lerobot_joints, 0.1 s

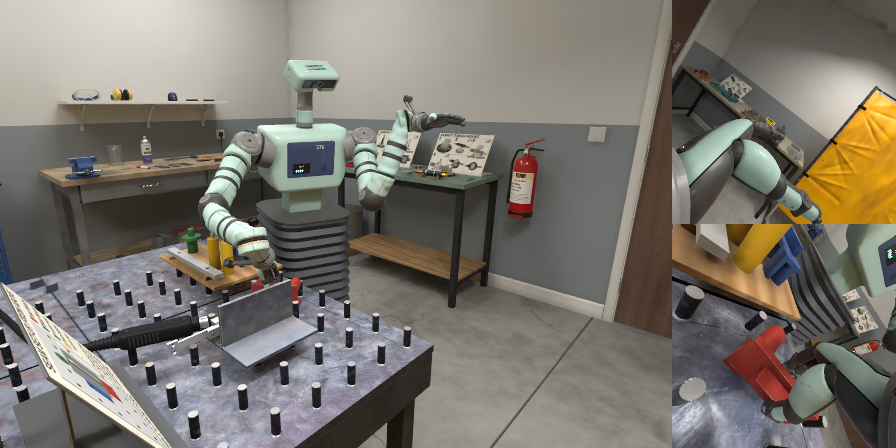R joints 50 41 -32 60 139 -137 -79, 488 -280 815, 7 12 -99, -84 55 0, 32, tips 13 17 104, 18 61 106, 4 62 105. L joints 61 -10 30 135 21 -107 97, 532 259 1266, 88 -46 -8, -47 -88 -5, 81, tips 13 10 103, 18 -89 104, 3 -89 105. Torso joints 248. Base. Camera 1524 -559 1313, -87 40 -28, 42 91 -1
{"right_j1.pos": 50.2, "right_j2.pos": 41.2, "right_j3.pos": -31.7, "right_j4.pos": 59.6, "right_j5.pos": 139.0, "right_j6.pos": -136.9, "right_j7.pos": -79.0, "right_grip.pos": 40, "right_thumb_x.pos": 12.9, "right_thumb_y.pos": 16.6, "right_thumb_z.pos": 104.4, "right_index_x.pos": 18.1, "right_index_y.pos": 60.6, "right_index_z.pos": 106.2, "right_middle_x.pos": 3.7, "right_middle_y.pos": 61.7, "right_middle_z.pos": 105.1, "left_j1.pos": 61.4, "left_j2.pos": -10.3, "left_j3.pos": 29.6, "left_j4.pos": 134.6, "left_j5.pos": 20.7, "left_j6.pos": -106.9, "left_j7.pos": 96.9, "left_grip.pos": 100, "left_thumb_x.pos": 12.7, "left_thumb_y.pos": 10.3, "left_thumb_z.pos": 103.3, "left_index_x.pos": 17.8, "left_index_y.pos": -89.0, "left_index_z.pos": 104.3, "left_middle_x.pos": 3.4, "left_middle_y.pos": -89.5, "left_middle_z.pos": 105.3, "t1.pos": 248.3, "forward.pos": 0.0, "left.pos": 0.0, "turn_left.pos": 0.0}

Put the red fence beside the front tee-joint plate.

{"right_j1.pos": 50.2, "right_j2.pos": 41.2, "right_j3.pos": -31.7, "right_j4.pos": 59.5, "right_j5.pos": 139.0, "right_j6.pos": -136.9, "right_j7.pos": -79.0, "right_grip.pos": 18, "right_thumb_x.pos": 15.2, "right_thumb_y.pos": 45.0, "right_thumb_z.pos": 95.4, "right_index_x.pos": 16.9, "right_index_y.pos": 42.0, "right_index_z.pos": 99.9, "right_middle_x.pos": 3.7, "right_middle_y.pos": 51.0, "right_middle_z.pos": 102.7, "left_j1.pos": 61.4, "left_j2.pos": -10.3, "left_j3.pos": 29.6, "left_j4.pos": 134.6, "left_j5.pos": 20.7, "left_j6.pos": -106.9, "left_j7.pos": 96.9, "left_grip.pos": 100, "left_thumb_x.pos": 12.7, "left_thumb_y.pos": 10.2, "left_thumb_z.pos": 103.3, "left_index_x.pos": 17.8, "left_index_y.pos": -89.0, "left_index_z.pos": 104.3, "left_middle_x.pos": 3.4, "left_middle_y.pos": -89.4, "left_middle_z.pos": 105.3, "t1.pos": 248.3, "forward.pos": 0.0, "left.pos": -0.2, "turn_left.pos": 0.0}
